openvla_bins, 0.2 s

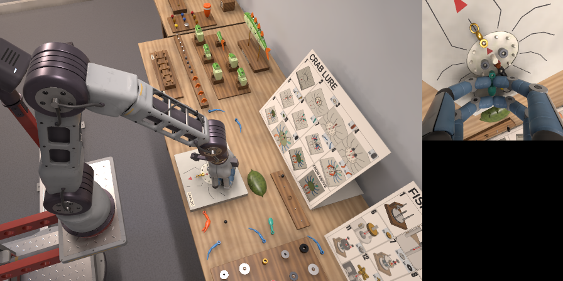R 50 118 1027, 19 49 85, 22 -87 45, 1, tips 18 -9 130, 18 8 131, -18 6 130, -18 -6 130. Camera 929, 1 -58 -82

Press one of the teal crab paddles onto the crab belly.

128 127 127 128 128 128 0 128 128 128 128 128 128 128 128 128 128 128 128
